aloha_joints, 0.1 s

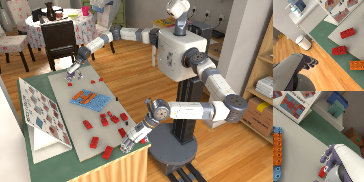R joints 82 60 -91 85 66 -49 36, 655 -382 67, 0 0 -100, 100 -3 0, 27, tips 16 17 107, 16 76 108, 7 43 74, -10 40 66, -21 39 60. L joints 62 75 -59 103 73 -59 18, 565 394 128, 0 0 -100, -98 17 0, 96, tips 15 12 123, 21 -106 124, 4 -106 125, -13 -107 122, -28 -104 102. Torso joints 660. Base. Camera 856 959 888, -38 -72 -58, -88 47 -1
[1.075, 1.301, -1.031, 1.790, 1.271, -1.037, 0.320, 1.00, 0.015, 0.012, 0.123, 0.021, -0.106, 0.124, 0.004, -0.106, 0.125, -0.013, -0.107, 0.122, -0.028, -0.104, 0.102, 1.426, 1.050, -1.595, 1.479, 1.151, -0.851, 0.622, 0.28, 0.016, 0.017, 0.107, 0.016, 0.076, 0.108, 0.007, 0.043, 0.074, -0.010, 0.040, 0.066, -0.021, 0.039, 0.060, 0.660, 0.000, 0.000, 0.000]

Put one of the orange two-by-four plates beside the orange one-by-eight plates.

[1.075, 1.301, -1.031, 1.789, 1.270, -1.038, 0.320, 1.00, 0.015, 0.012, 0.123, 0.021, -0.106, 0.124, 0.004, -0.106, 0.125, -0.013, -0.107, 0.122, -0.028, -0.104, 0.102, 1.408, 1.072, -1.571, 1.373, 1.132, -0.871, 0.677, 0.28, 0.016, 0.017, 0.107, 0.016, 0.076, 0.108, 0.006, 0.043, 0.074, -0.010, 0.040, 0.066, -0.021, 0.039, 0.060, 0.660, 0.000, 0.000, 0.000]
